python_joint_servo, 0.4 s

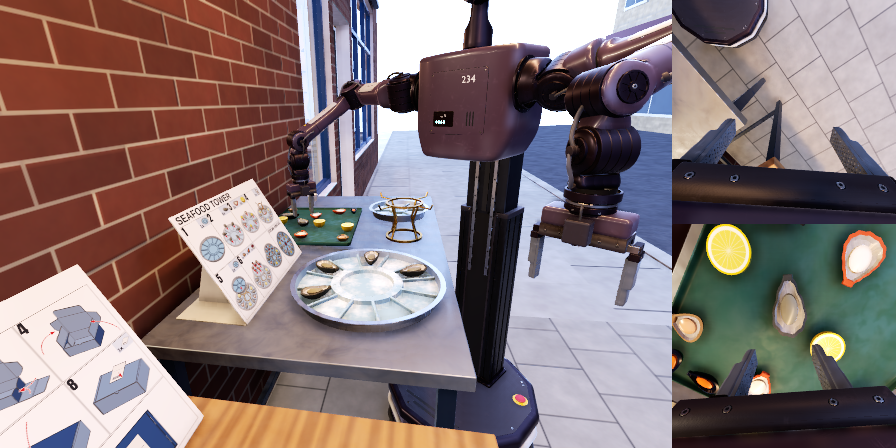R joints 75 105 -108 92 -57 3 -3, 240 -604 78, 0 0 -100, -99 16 0, 63. L joints -29 111 12 117 -66 8 126, 380 388 198, 0 0 -100, 0 100 0, 110. Torso joints 786. Base. Camera 974 535 482, -59 -74 -33, -77 63 -5
right.servo_j([1.301, 1.833, -1.883, 1.609, -0.994, 0.045, -0.056])
right.gripper.move(0.063)
left.servo_j([-0.498, 1.935, 0.208, 2.041, -1.145, 0.145, 2.201])
left.gripper.move(0.110)
torso.move(0.786)
base.move(0.000, 0.000, 0.000)

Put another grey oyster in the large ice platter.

right.servo_j([1.276, 1.835, -1.882, 1.510, -0.979, 0.108, -0.121])
